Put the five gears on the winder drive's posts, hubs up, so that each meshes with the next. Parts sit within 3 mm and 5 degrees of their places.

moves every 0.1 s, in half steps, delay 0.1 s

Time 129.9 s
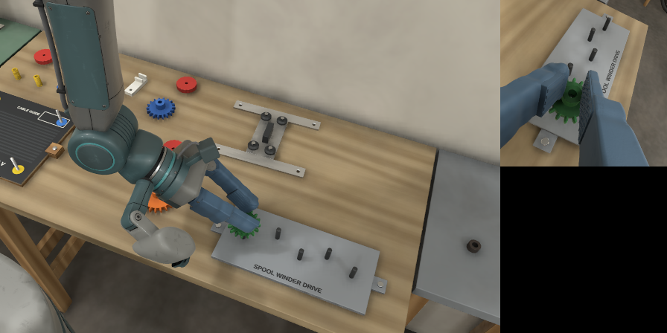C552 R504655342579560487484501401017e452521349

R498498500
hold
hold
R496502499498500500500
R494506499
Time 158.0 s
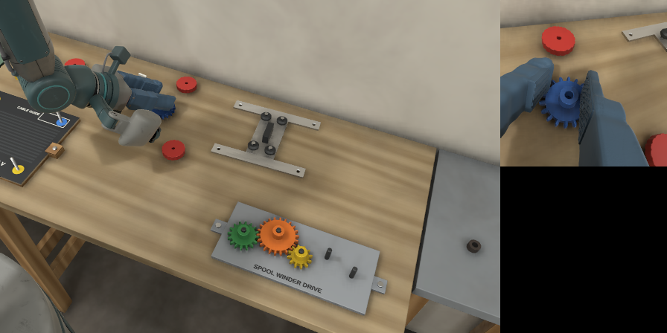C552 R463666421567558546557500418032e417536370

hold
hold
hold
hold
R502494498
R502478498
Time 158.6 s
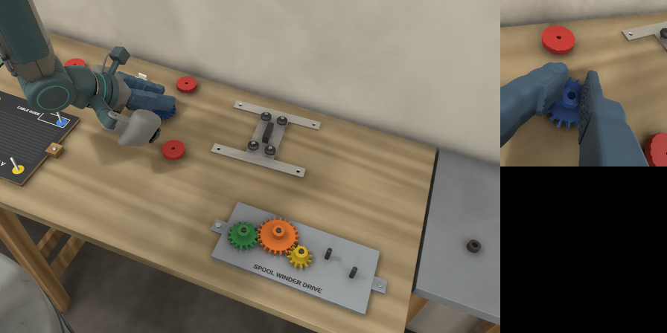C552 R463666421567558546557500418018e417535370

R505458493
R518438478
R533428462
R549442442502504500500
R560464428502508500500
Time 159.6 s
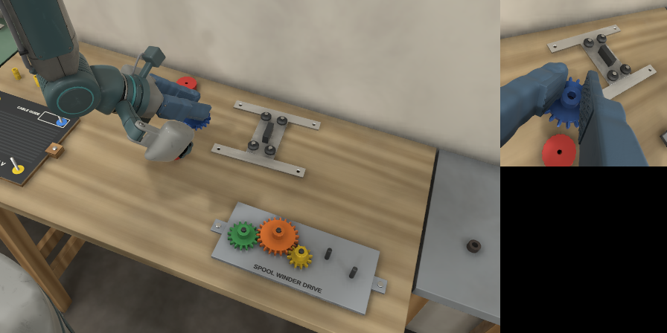C552 R486650395572558538546501411018e435519354

R567498414500524498500
R567500414500526500500
R568500416500526500500
R568500416498526500500
R566500416498524500500
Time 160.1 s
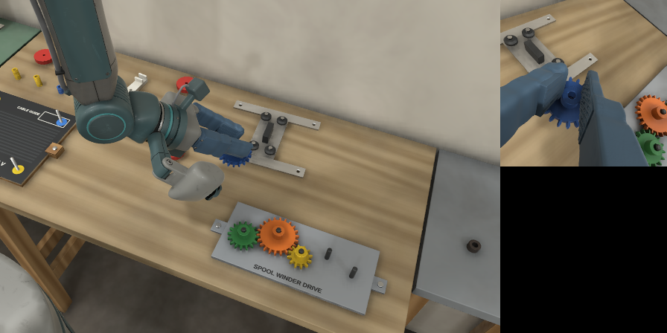C552 R505651373578558521525501403018e449519348

R566500416500522498500
R566500416500522498500
R566500416500520500500
R566500418500516500500
R563502421500512498500
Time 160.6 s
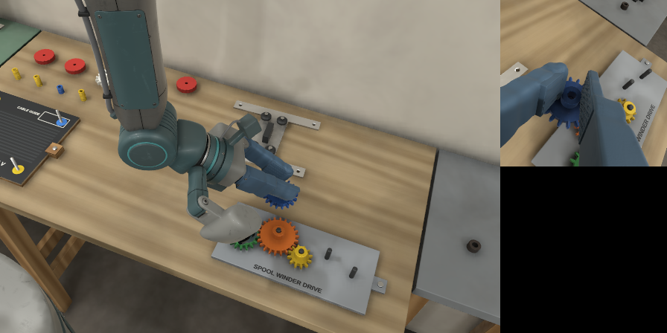C552 R524652352581559505506501400018e464520337

R560504426500508498500
R552508436500506500500
R540512448
R525514466
R514514481
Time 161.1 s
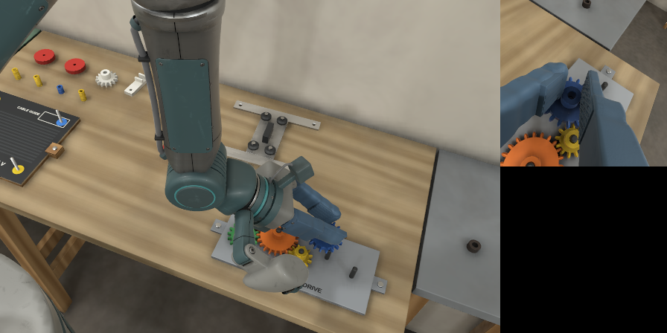C552 R539654335581559501500501400018e476523327

R504508491
hold
R498496498
hold
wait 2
R496496501
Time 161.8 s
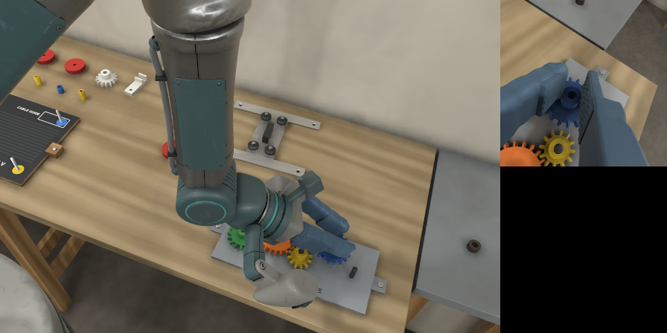C552 R540656333581559501500501400018e478524327

R494496501
hold
hold
hold
R496498501500500498500
R494500499
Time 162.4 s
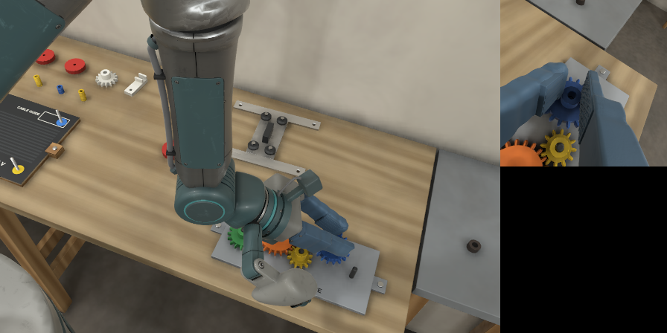C552 R540656333581558501500501400018e477524327

R494502499498498498500
R496506499498498498500
R498508500
R498510500
R498508500500498500500
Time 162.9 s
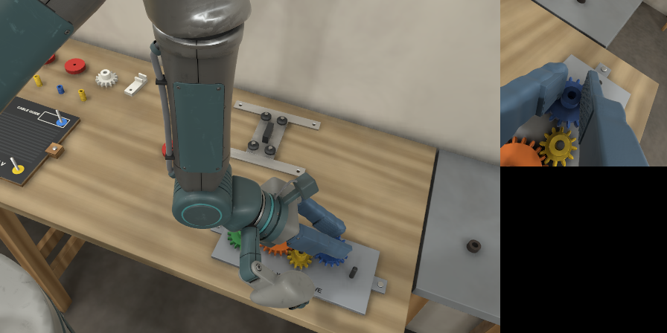C552 R539659333582557501501499400018e479527328

R498508500
R498508500502498500500
R498510500
R498510500
R498508500
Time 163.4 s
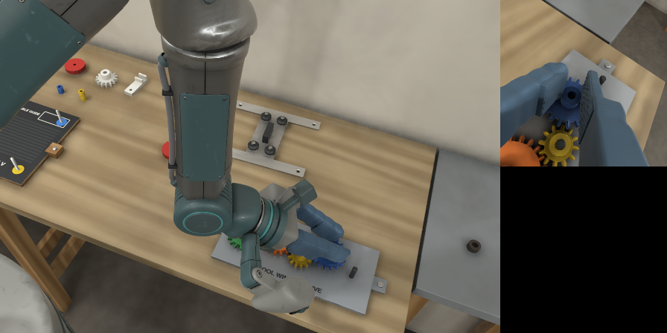C552 R539662333582557502503500400018e481530329

R498506500
R498508500
R498506500
R498502500
hold
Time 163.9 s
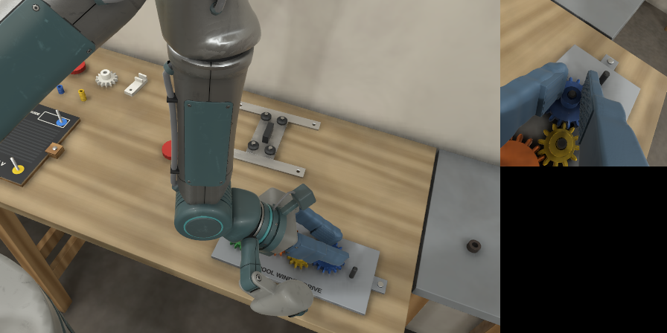C552 R539664333582557502503500400018e482532330

hold
R498498500500500500515
hold
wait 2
R498496498
R497492497
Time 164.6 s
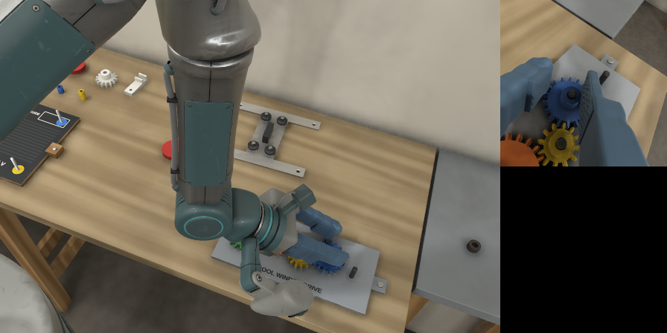C552 R539664333582558502503499400033e482532330

R496478499
R491458504
R474448522
R451452547
R433466568500498498500
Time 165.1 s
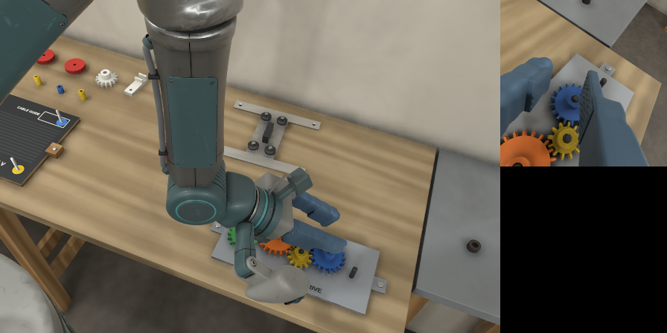C552 R534655338582558502503500400033e473523331

R425482578500496498500
R423494578500494500500
R423498580500492500500
R421500580500488500500
R421500580500484500500
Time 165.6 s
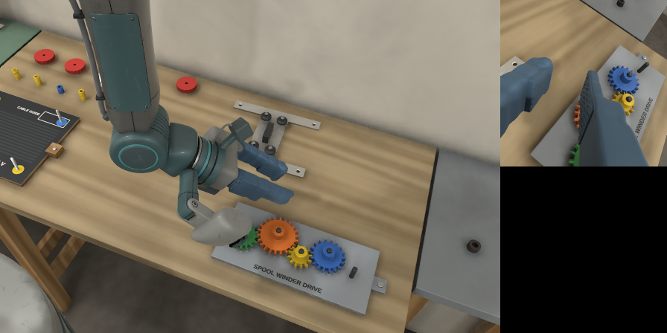C552 R513653359582557507509499400033e455522347

R421500580500482500500
R423500580502480500500
R424500582502480500500
R424500582500478502500
R422500582500476502500
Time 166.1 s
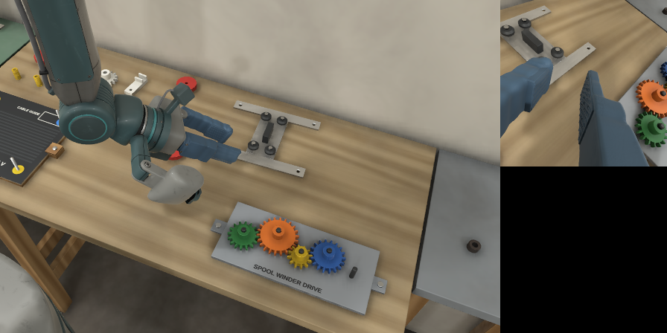C552 R492654381579557521526500403033e436523357

R423500580500476500500
R423500580500478500500
R424500582500478500500
R422500582502476502500
R423500580502478502500
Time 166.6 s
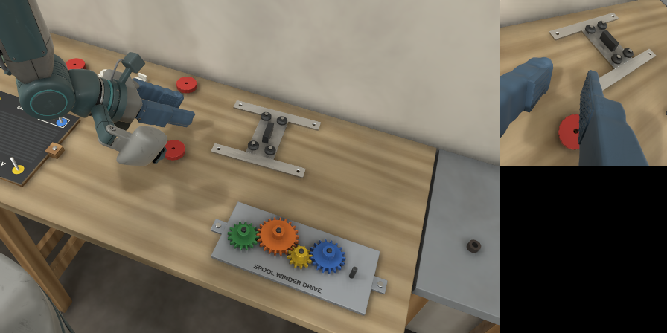C552 R470654403574557537545499411033e420524362

R423498580500480500500
R423500580500480500500
R423500580502482502500
R423500578502486502500
R425500578500488500500
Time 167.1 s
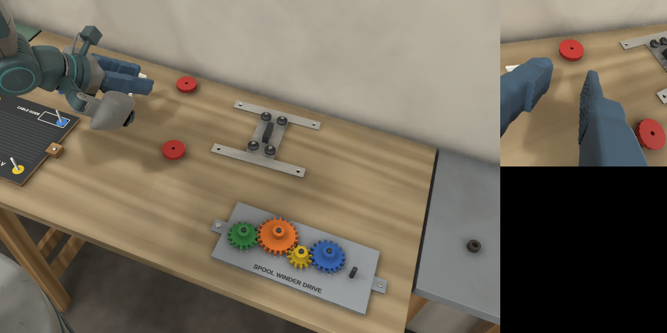C552 R449655424567556549559500419033e406527365

R425502578500492500500
R433508568500494502500
R443514557
R460518541
R475518526
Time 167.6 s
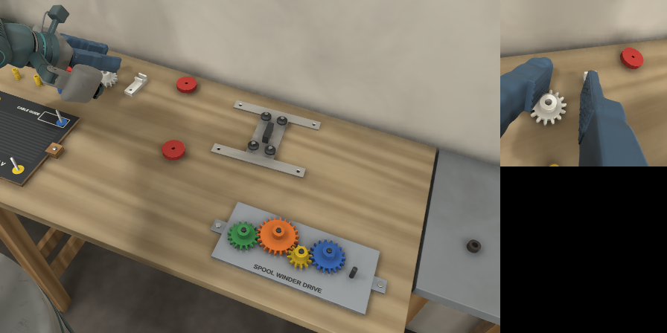C552 R432658441565557551562499422033e396535369

R488514511
hold
hold
hold
R500498498
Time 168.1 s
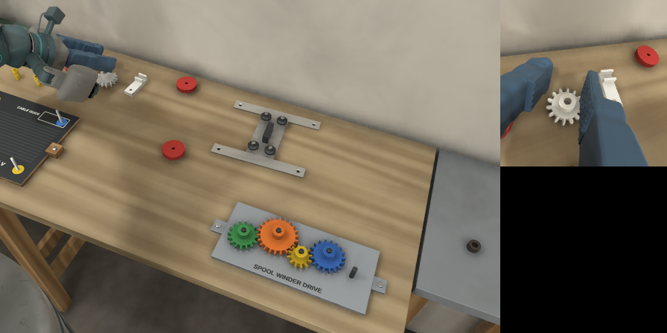C552 R430660443564557551563500422033e395537370

R500500498
R502508498502500500500
R505514497
R505518497
R502516498
R500512498
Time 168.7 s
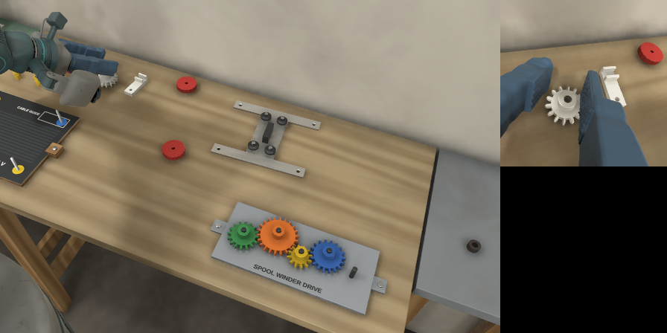C552 R431664443564556552562500422033e395541372

R500508498
hold
hold
hold
R502498498500500500467
hold
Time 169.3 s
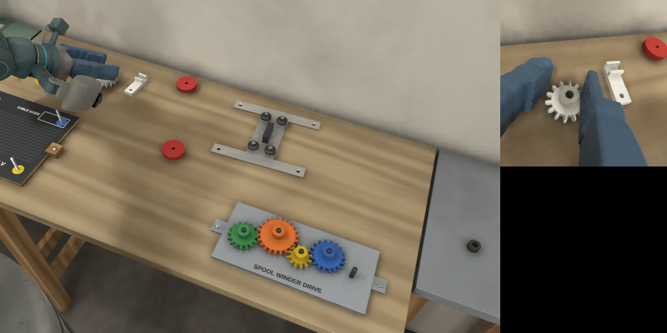C552 R431666443564556552563500422033e395542373

hold
hold
hold
hold
R501486496
R501468496
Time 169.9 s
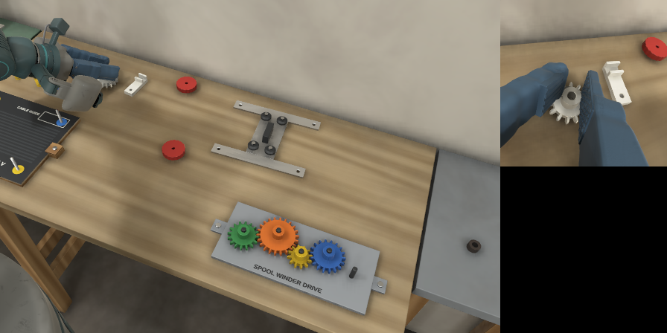C552 R431666443564556552563500422018e395541372

R511444485
R526428470
R545432453500502500500
R562452435500504500500
R572474425500506500500
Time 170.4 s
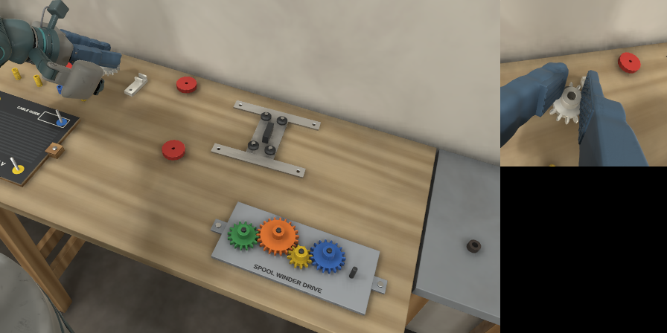C552 R438652436564557552562500422018e401526364

R575490422500508500500
R575498420500512498500
R576500418500514498500
R576498418500516500500
R576498418500516500500
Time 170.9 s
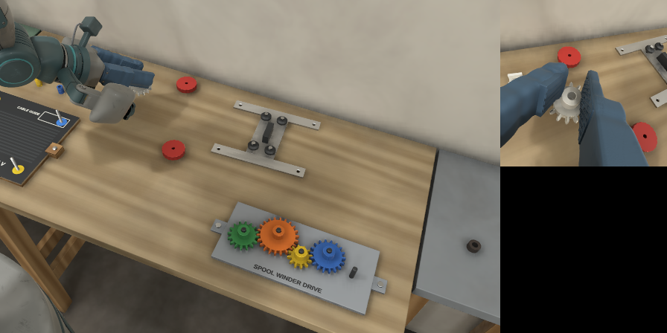C552 R458650416569557546555500417018e414522361

R574498416500518500500
R574500416500520498500
R574498418500522498500
R574500418500522500500
R576498416500522500500
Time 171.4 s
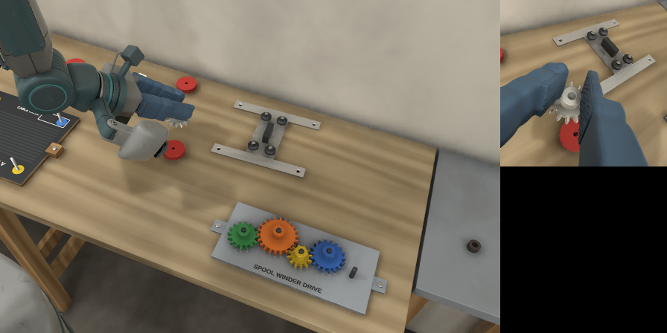C552 R479650395575557533540500408018e428520358

R576498416500522500500
R574498418500522500500
R572500417500522498500
R572498419500522498500
R572498419500522500500
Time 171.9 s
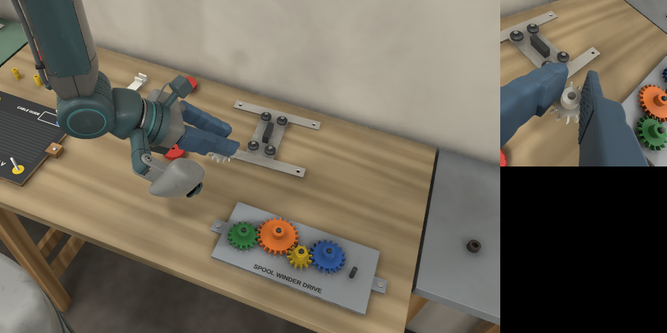C552 R500651374580557518522501402018e444520352

R572498419500520500500
R572500419500518498500
R572500419500516498500
R571498419500516500500
R571498419500514500500
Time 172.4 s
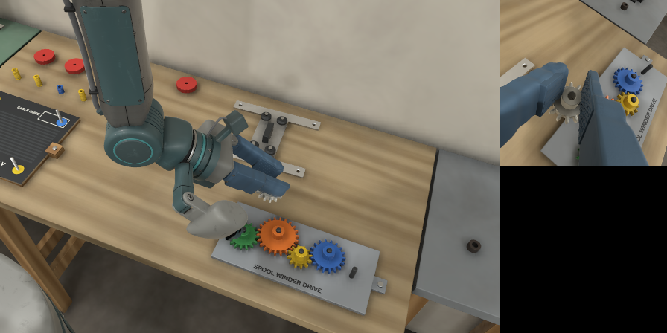C552 R520651353582557505505501400018e461520341

R571498421500512500500
R571500423500508500500
R570502426500506500500
R563506431
R551510442
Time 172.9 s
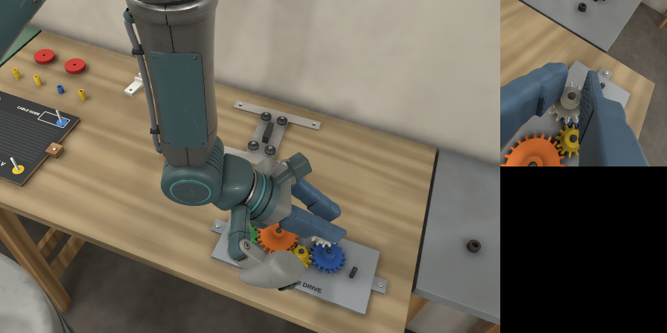C552 R540652333582557498497501400018e476522325

R536514457
R523514475
R511510485
R503502495
hold
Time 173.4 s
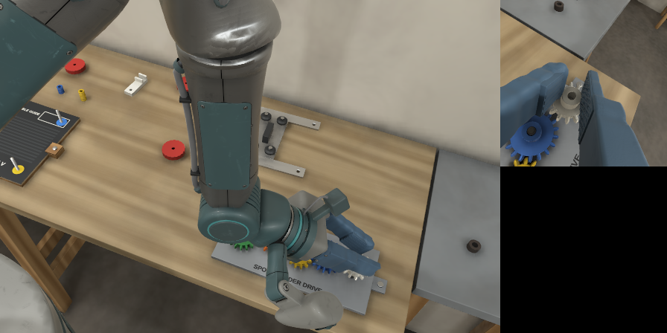C552 R549656325582557498497501400018e482525320

hold
R498498498
R498500498500500498500
R498504500499500496500
R498506500
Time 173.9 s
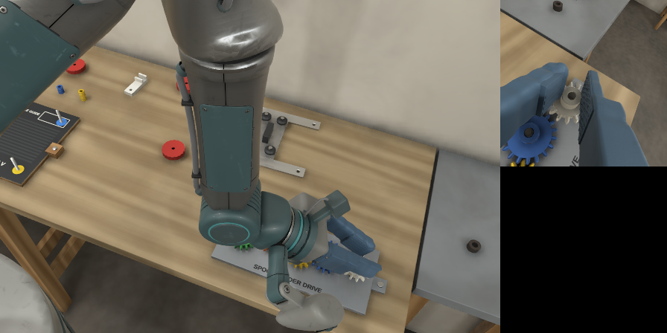C552 R549657325583556498497500400018e483526321

R498508500
R498508500500498500500
R498508500
R498510500500498498500
R498508500500496498500
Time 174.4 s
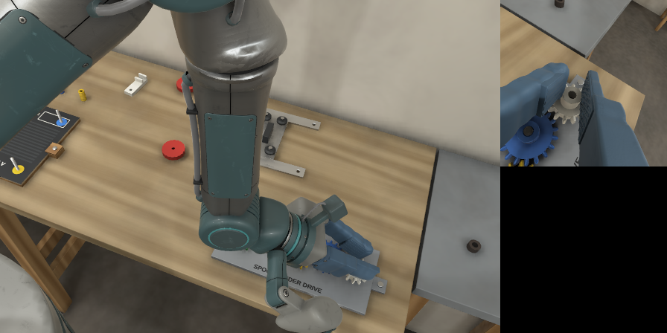C552 R549659325583556498498500400017e484529321

R498512500
R498514498
R498498500500500500500
hold
hold
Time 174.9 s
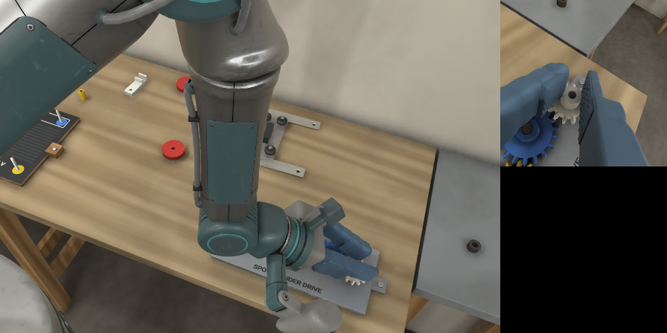C552 R549660325584555500500500400017e486530321

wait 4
R498498498500506500500
R495498497498518498500
R495496495497526495500
R495496495497526495500
R493498495499526494500
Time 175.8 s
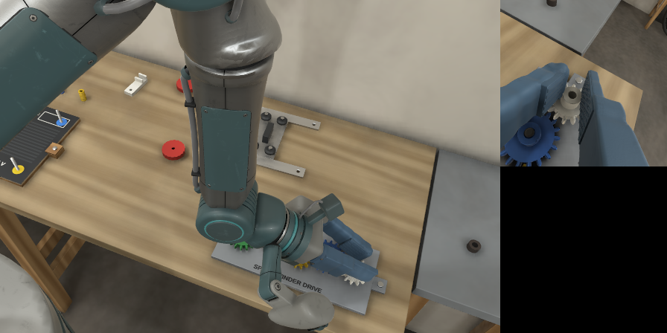C552 R548660325584553488486499401017e483532328

R493496495497526495500
R493498497497520497500
R496502499
R498508498
R498508498
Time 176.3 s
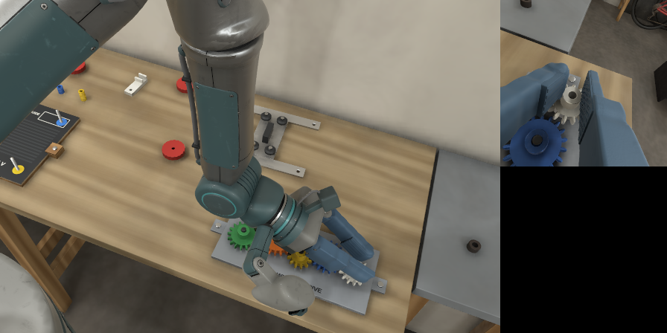C552 R548661324582550473470498405017e482535333

R498510498
R498510498
R498508498
R498508498
R498506498
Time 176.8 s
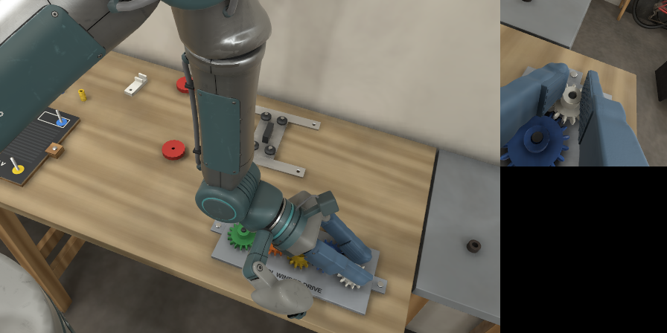C552 R548663324582550473471498404017e483537334

hold
hold
R498498498
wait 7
R498496498500500500516
hold
hold
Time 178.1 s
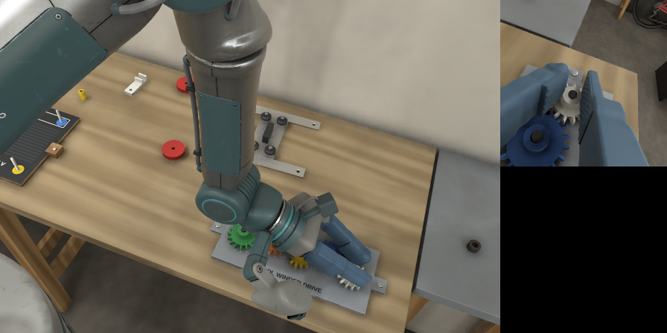C552 R548664324582550473471497404018e483537334

hold
hold
hold
R497494497
R497480497
R497462497500500500540
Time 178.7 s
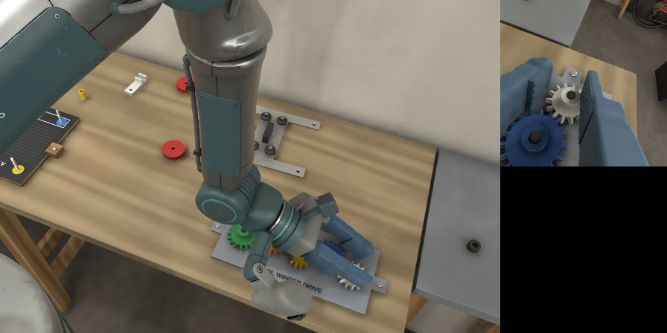C552 R548662324582550473471498404033e482536333

R496438499500500500540
R496418499500500500540
R498410500500500498540
R498412498500502500528
R498422500
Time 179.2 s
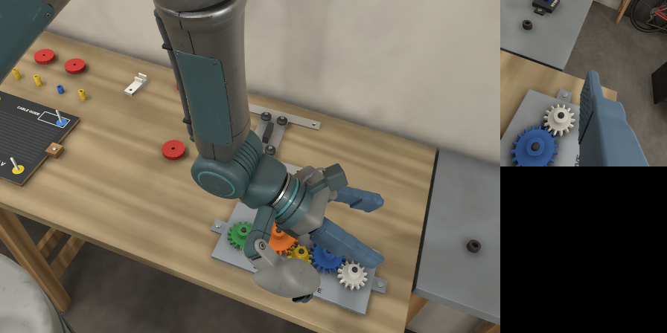C552 R547643324582550473470497404090e472519326

R498432498
R498450498
R500464500
R500480500500500498500
R498490500
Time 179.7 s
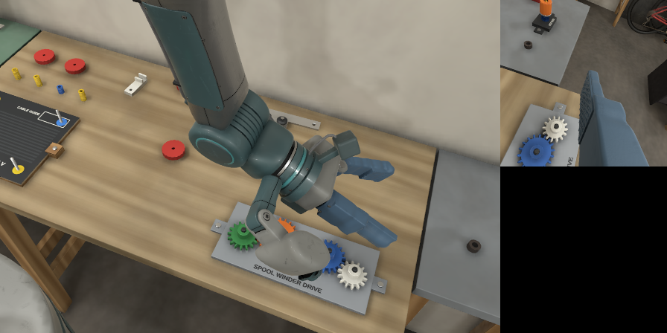C552 R548631324582550473470497405090e465510321

hold
hold
hold
hold
hold
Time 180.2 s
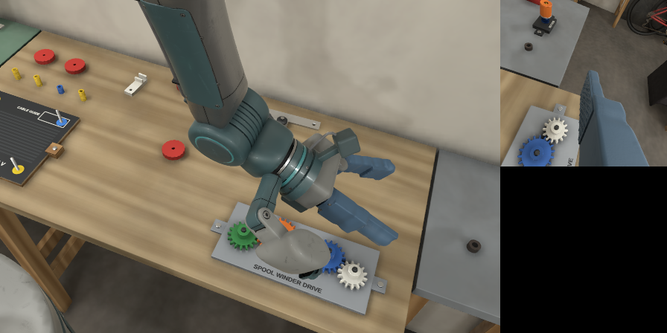C552 R547631324582550473470498405090e465510321

hold
hold
hold
hold
hold
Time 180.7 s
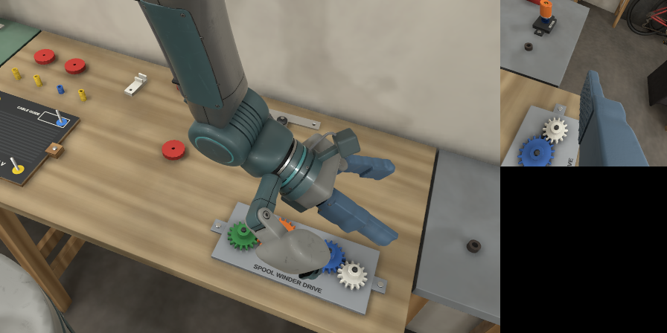C552 R547631324582550473470498405090e465510321

done
